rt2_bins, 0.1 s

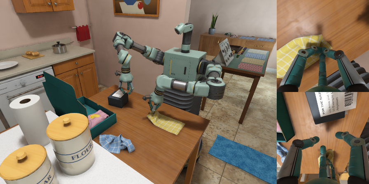R 478 -211 146, 0 0 -100, -86 50 0, 42, tips 0 -20 147, 41 23 147, -17 10 147. L 452 -10 62, 0 -27 -96, 0 -96 27, 0, tips 0 2 146, 7 -5 144, -6 -5 146. Base. Camera 1215 463 710, -69 -53 -50, -61 80 -1

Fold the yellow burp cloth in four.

0 128 128 128 128 128 128 180 128 128 128 128 128 128 128 128 128 128 128 128 128 128 128 185 128 128 128 129 128 129 128 128 128 128 128 128
